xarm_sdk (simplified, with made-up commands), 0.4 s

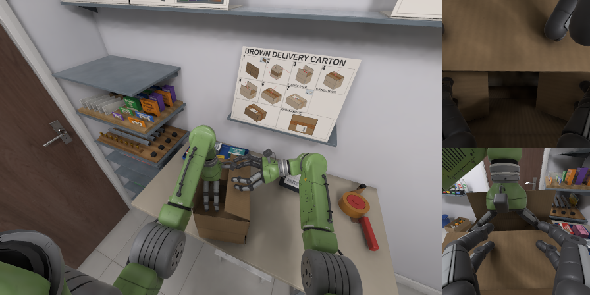R 542 35 265, -5 95 -31, 100 5 0, 74, tips 18 -45 147, 18 45 147, -18 44 146, -18 -49 147. L 516 107 187, 0 -16 -99, -100 -4 1, 126, tips 19 101 127, 18 -102 129, -18 -103 128, -18 104 128. Base. Camera 111 14 787, 72 14 -68, 19 -98 0
right.set_servo_cartesian([542.0, 34.8, 264.6, -179.3, -72.2, 92.4])
right.set_gripper_position(500)
right.move_thumb(18.2, -45.3, 146.7)
right.move_index(18.4, 44.9, 146.8)
right.move_middle(-18.4, 43.5, 146.3)
right.move_ring(-18.4, -48.8, 146.5)
left.set_servo_cartesian([516.5, 107.5, 186.6, 179.6, -9.3, -87.4])
left.set_gripper_position(850)
left.move_thumb(18.8, 101.2, 127.1)
left.move_index(18.4, -101.8, 128.9)
left.move_middle(-18.4, -102.6, 128.3)
left.move_ring(-18.4, 103.5, 127.6)
base.move(0.0, 0.0, 0.0)

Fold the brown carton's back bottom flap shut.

right.set_servo_cartesian([584.1, 40.7, 230.9, -179.6, -72.0, 92.3])
right.set_gripper_position(501)
right.move_thumb(18.2, -45.5, 146.7)
right.move_index(18.4, 45.3, 146.8)
right.move_middle(-18.4, 46.5, 146.8)
right.move_ring(-18.4, -42.8, 147.0)
left.set_servo_cartesian([516.6, 106.5, 178.7, 180.2, -10.1, -87.4])
left.move_thumb(18.7, 100.6, 127.5)
left.move_index(18.4, -101.3, 128.9)
left.move_middle(-18.4, -100.3, 129.7)
left.move_ring(-18.4, 95.0, 133.6)
